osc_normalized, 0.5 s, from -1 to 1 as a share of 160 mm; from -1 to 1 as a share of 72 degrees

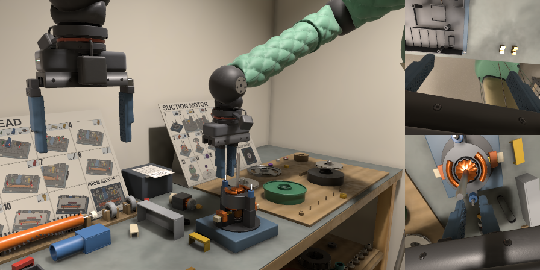R 573 33 962, 0 0 -100, 0 100 0, 21. L 457 407 1106, 0 0 -100, 0 -100 0, 110. Base. Camera -29 580 1204, 77 -61 -18, -62 -79 1

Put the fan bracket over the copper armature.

[0.294, -0.511, 0.039, 0.000, -0.001, -0.016, 0.48, 0.000, -0.004, 0.002, 0.000, 0.000, 0.000, -1.00, 0.000, 0.000, 0.000]
